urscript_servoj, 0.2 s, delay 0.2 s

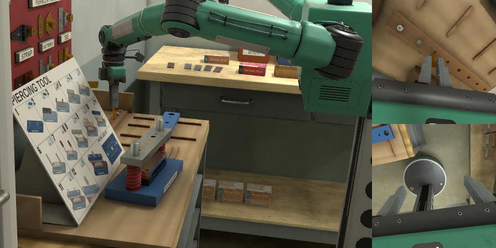R joints 120 51 -86 124 -59 101 -104, 409 -203 341, 0 1 -100, 0 -100 -1, 110. L joints 102 11 -120 66 -68 76 80, 706 73 85, -4 7 -100, -52 85 8, 10. Torso joints 616. Base. Camera 253 1670 566, 13 -94 -31, -99 -16 6
servoj([2.0885, 0.8963, -1.4998, 2.1615, -1.0351, 1.7643, -1.8103]) # right
rq_move(0) # right
servoj([1.7816, 0.1883, -2.0867, 1.1489, -1.1877, 1.3192, 1.3969]) # left
rq_move(232) # left
set_torso([0.616])
set_base([0.000, 0.000, 0.0000])

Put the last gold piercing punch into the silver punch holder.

servoj([2.0869, 0.8974, -1.5004, 2.1581, -1.0363, 1.7650, -1.8145]) # right
servoj([1.8105, 0.3155, -2.0905, 1.3208, -1.2051, 1.1170, 1.4275]) # left
rq_move(255) # left
set_torso([0.615])
set_base([0.000, 0.000, -0.0001])
